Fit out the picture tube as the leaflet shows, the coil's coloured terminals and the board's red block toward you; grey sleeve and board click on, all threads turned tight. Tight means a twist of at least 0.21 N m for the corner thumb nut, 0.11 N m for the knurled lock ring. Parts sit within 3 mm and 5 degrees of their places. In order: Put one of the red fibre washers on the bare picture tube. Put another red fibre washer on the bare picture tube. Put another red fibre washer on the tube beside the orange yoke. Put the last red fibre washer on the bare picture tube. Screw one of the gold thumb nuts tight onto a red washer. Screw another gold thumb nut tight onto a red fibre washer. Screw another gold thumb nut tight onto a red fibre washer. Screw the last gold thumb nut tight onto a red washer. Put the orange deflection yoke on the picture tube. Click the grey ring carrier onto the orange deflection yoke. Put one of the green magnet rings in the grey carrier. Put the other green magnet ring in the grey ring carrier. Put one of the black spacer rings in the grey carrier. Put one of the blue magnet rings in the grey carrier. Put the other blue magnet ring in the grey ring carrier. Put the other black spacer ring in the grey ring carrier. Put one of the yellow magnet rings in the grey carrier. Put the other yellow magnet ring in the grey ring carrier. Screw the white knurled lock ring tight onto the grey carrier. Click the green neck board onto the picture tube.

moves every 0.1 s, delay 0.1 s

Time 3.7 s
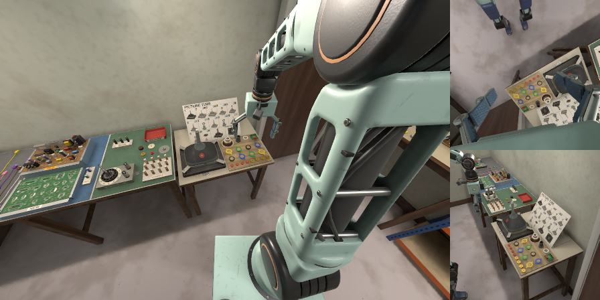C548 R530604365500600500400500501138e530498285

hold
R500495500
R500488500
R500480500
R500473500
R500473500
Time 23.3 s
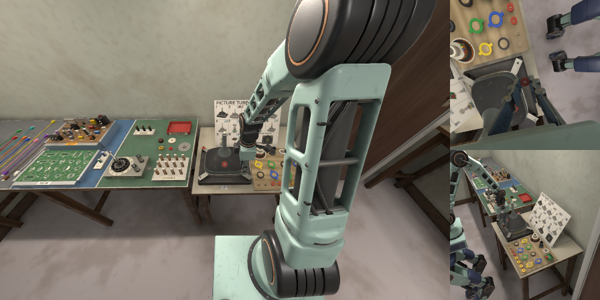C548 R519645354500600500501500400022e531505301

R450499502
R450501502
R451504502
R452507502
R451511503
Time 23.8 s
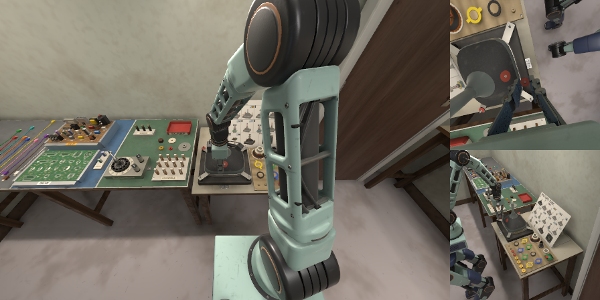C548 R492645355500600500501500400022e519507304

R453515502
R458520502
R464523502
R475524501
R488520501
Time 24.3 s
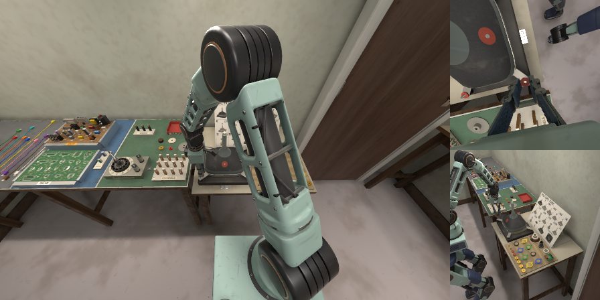C548 R469655356500600500501500400022e505517312

R496511500
hold
hold
hold
R501502501
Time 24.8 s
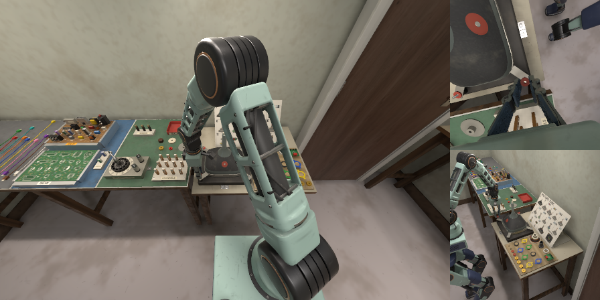C548 R467659356500600500501500400022e502520314

R501504501
R501506500
R501506500
R500508500
R500510500
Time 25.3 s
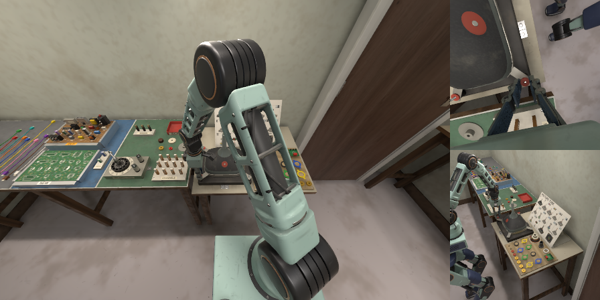C548 R467662356500600500501500400022e501521316

R500510500
R500507500
R500504500
hold
hold
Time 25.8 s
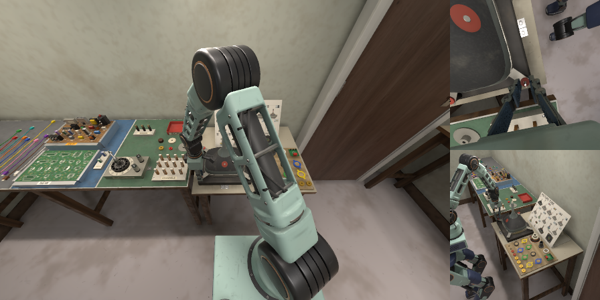C548 R467666356500600500501500400022e500524317

hold
R500500500500500500511
hold
hold
hold
hold
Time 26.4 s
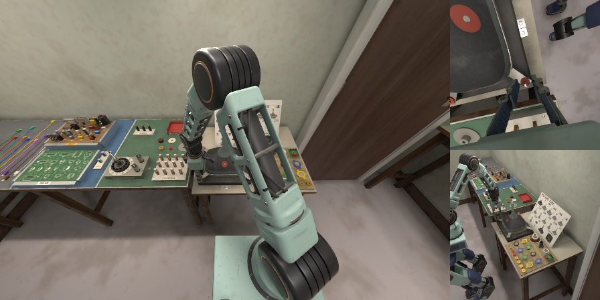C548 R467666356500600500501500400033e500524317

hold
R500492500
R500481500
R503469500500500500503
R509463500500500500503
R521464499e520477480
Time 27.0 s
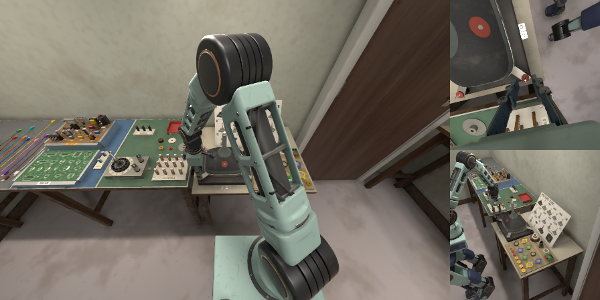C548 R468656356500600501501501400036e503519314

R532469498e523479481
R542479498e525483485
R549489499
R551497498
R551502498
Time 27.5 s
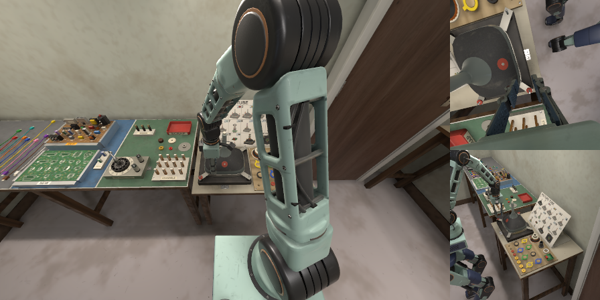C548 R489644355499600501501501400036e516508304

R551507498499500499500
R550509498
R549511498
R549513498
R550515498
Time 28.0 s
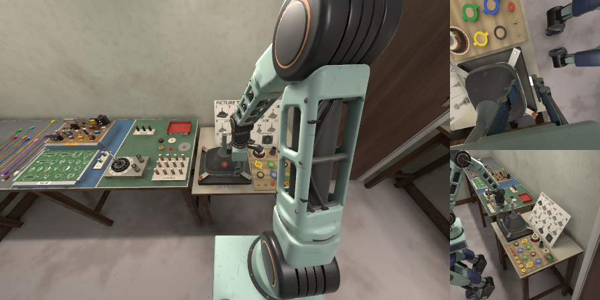C548 R517648354500600500501500400036e528506304

R549516498
R548517498
R547518498
R547519498
R546520498
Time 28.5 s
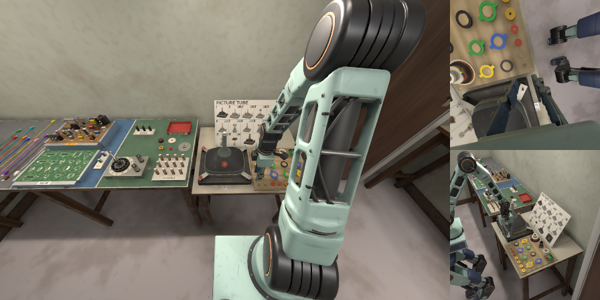C548 R544658353500600500501500400036e541510310

R545522499
R541522499
R531518498
R520514499
R509508500
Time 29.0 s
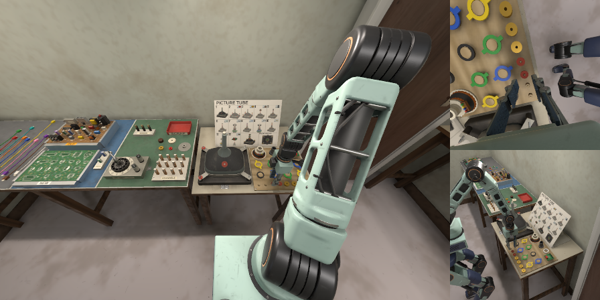C548 R564669352500600500501500400036e556518316

hold
hold
hold
R500505500
R500509499
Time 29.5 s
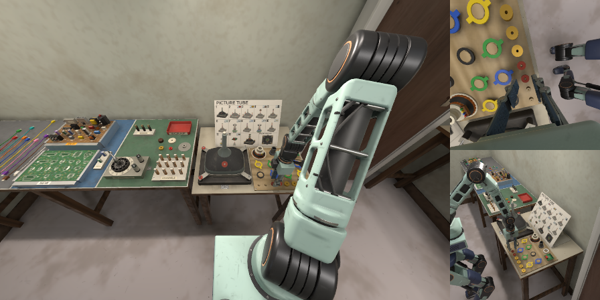C548 R566670352500600500501500400036e558520317

R499510499
R499509500501500500500
R500508501
R500506500
R500503500
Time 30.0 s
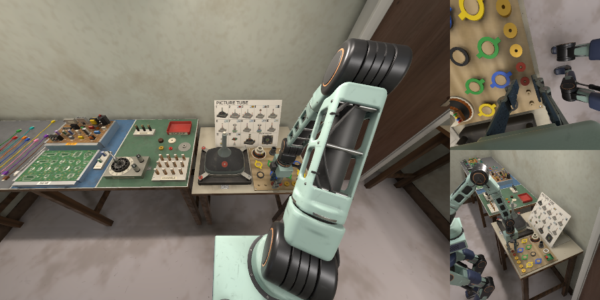C548 R566675352500600501501501400036e559523320

hold
hold
R500500500500500500483
hold
hold
hold
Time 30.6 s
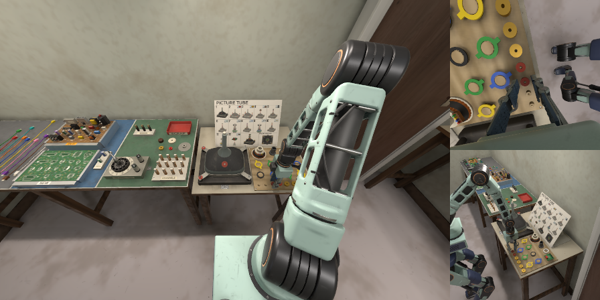C548 R566676352500600501501501400029e559523321

hold
hold
R500495500
R500488501
R498480503
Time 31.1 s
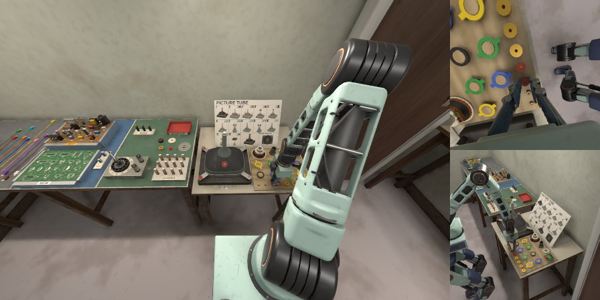C548 R566674352500600501501501400022e559523320

R495475507e490485487
R490472518e485486490
R484472529
R478477537
R475485540
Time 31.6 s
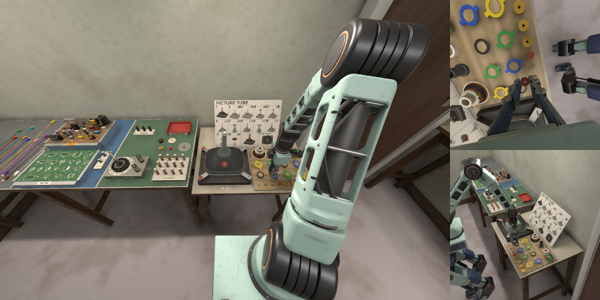C548 R560660361500600501501501400022e553516315

R475491542
R475494542
R474496543
R473499544
R474502543
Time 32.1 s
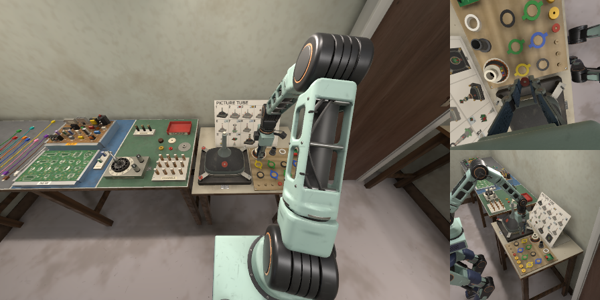C548 R546656385500600500501500400022e545521323

R475503542
R476504541
R479506537
R484506528
R490505517
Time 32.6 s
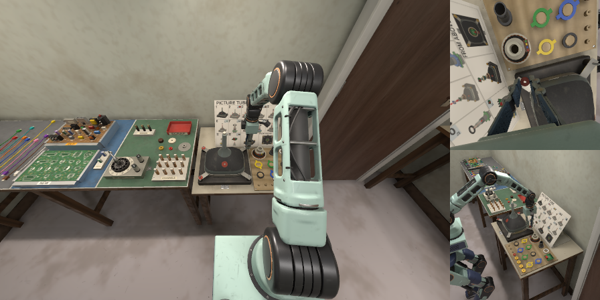C548 R534658407500600500501500400022e538535335

R495503508
hold
hold
hold
hold
R501502500
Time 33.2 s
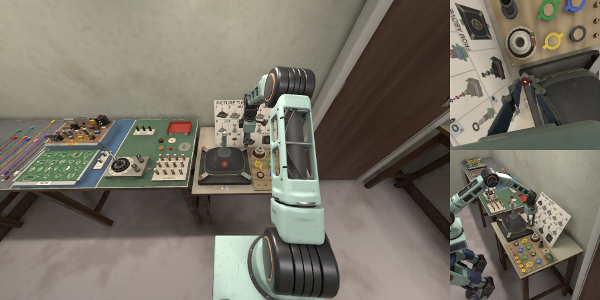C548 R532659410500600501501501400022e537539337

R501504500
R501506500
R500507500
R500509500
R500510500
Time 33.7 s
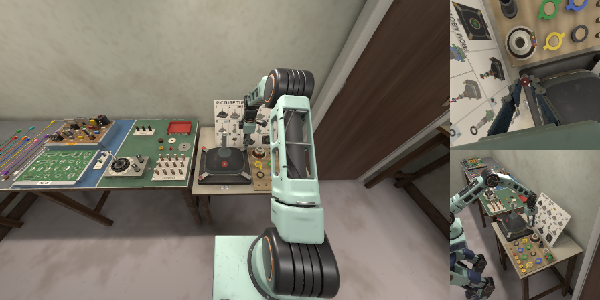C548 R532662410500600501501501400022e537540338

R500509500
R500507500
R500504500
hold
hold
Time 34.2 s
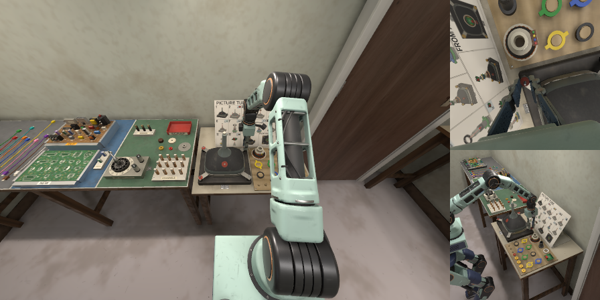C548 R532666410500600501501501400022e537542339

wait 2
R500500500499500501511
hold
R500501500500500500500
hold
R500500500
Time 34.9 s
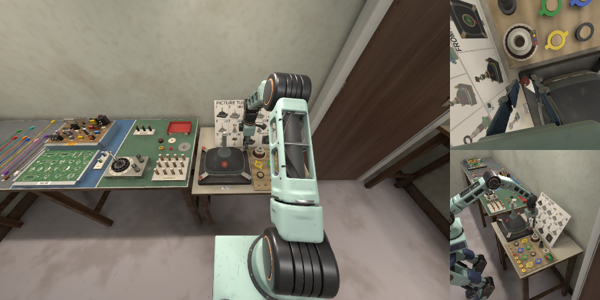C548 R532666410499600500501500400033e537543340

hold
hold
R500491500
R500482499
R503477495
R508478490500501500500
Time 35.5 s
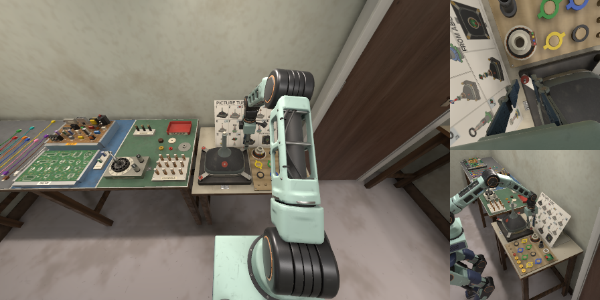C548 R532661409499600500501500400033e537540338

R517484478500505500500
R525492467500509500500e507475481
R531500460499513500500e508476481
R531504459499515500500
R531508459499516500500
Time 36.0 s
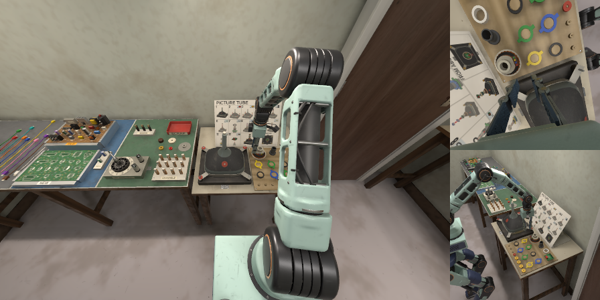C548 R544656394500600501485501401033e541528329

R532510458499516500500
R531511459500516500500
R531512460500517500500
R531513460499516500500
R530514460499515500500
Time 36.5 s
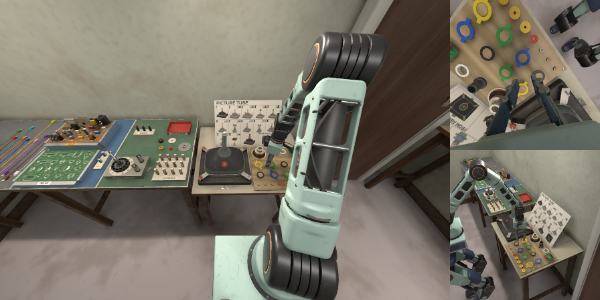C548 R561662371499600501455501411033e548520321

R529515462499513500500
R526515466499510500500
R520513474
R512509483500501499500
R506505491
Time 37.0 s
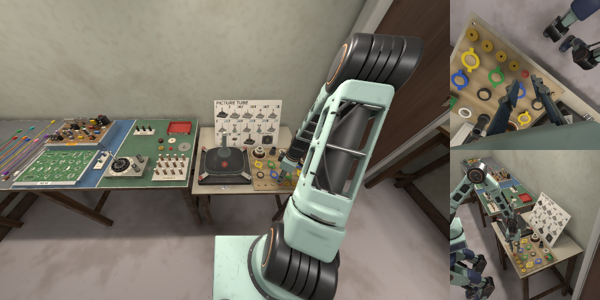C548 R574669353499600501440500420033e558520318

hold
hold
hold
R499505501
R499510501500501500500
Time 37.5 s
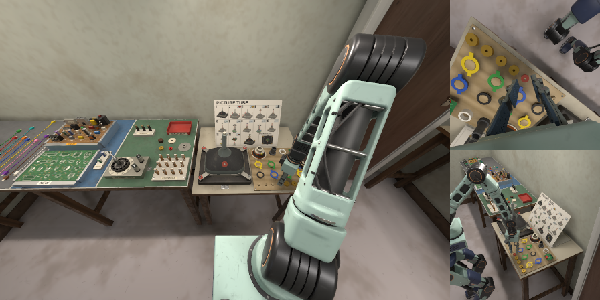C548 R575670352500600501440501420033e559520318

R500511501
R500509500
R500507500
R500506500
hold
